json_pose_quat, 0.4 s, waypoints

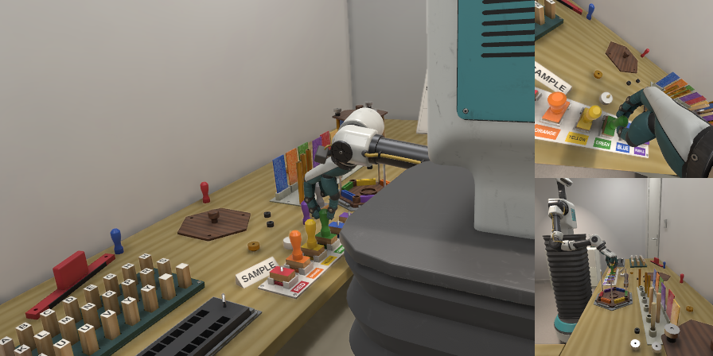R 462 -405 85, 0 0 -100, 98 -21 0, 14, tips 11 31 123, 24 57 125, 7 62 125, -10 43 55, -22 42 51. Base. Camera -100 548 546, 56 -76 -32, -82 -56 -10
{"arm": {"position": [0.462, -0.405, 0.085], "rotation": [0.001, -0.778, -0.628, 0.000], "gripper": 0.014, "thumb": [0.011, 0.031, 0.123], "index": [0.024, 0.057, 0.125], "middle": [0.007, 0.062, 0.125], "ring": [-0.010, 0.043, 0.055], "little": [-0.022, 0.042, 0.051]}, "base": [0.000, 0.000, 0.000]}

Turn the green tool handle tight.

{"arm": {"position": [0.460, -0.406, 0.079], "rotation": [0.002, -0.783, -0.622, 0.002], "gripper": 0.000, "thumb": [0.026, 0.055, 0.114], "index": [0.022, 0.048, 0.121], "middle": [0.006, 0.047, 0.118], "ring": [-0.010, 0.043, 0.056], "little": [-0.021, 0.041, 0.051]}}
